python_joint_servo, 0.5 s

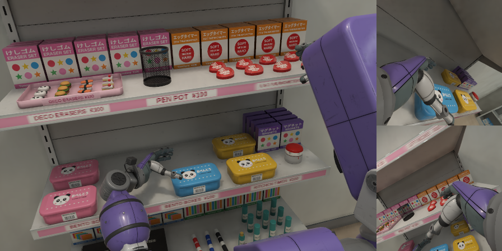R joints 138 41 -42 132 -123 91 -57, 441 -35 440, 51 79 -34, 85 -41 32, 96, tips 15 -12 123, 21 106 124, 4 106 125, -13 107 122. L joints 74 36 -2 73 98 -70 22, 640 242 101, 0 -97 -25, -100 1 0, 96, tips 15 29 113, 21 -122 114, 4 -122 115, -13 -123 111. Torso joints 309. Camera -123 361 619, 87 -19 -45, -24 -97 -6
right.servo_j([2.415, 0.713, -0.736, 2.296, -2.140, 1.580, -1.002])
right.gripper.move(0.096)
right.move_thumb(0.015, -0.012, 0.123)
right.move_index(0.021, 0.106, 0.124)
right.move_middle(0.004, 0.106, 0.125)
right.move_ring(-0.013, 0.107, 0.122)
left.servo_j([1.288, 0.630, -0.036, 1.270, 1.712, -1.222, 0.392])
left.gripper.move(0.096)
left.move_thumb(0.015, 0.029, 0.113)
left.move_index(0.021, -0.122, 0.114)
left.move_middle(0.004, -0.122, 0.115)
left.move_ring(-0.013, -0.123, 0.111)
torso.move(0.309)

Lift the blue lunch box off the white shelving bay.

left.servo_j([1.188, 0.560, -0.007, 1.230, 1.732, -1.176, 0.270])
left.move_thumb(0.015, 0.029, 0.114)
left.move_middle(0.004, -0.122, 0.116)
left.move_ring(-0.013, -0.124, 0.110)
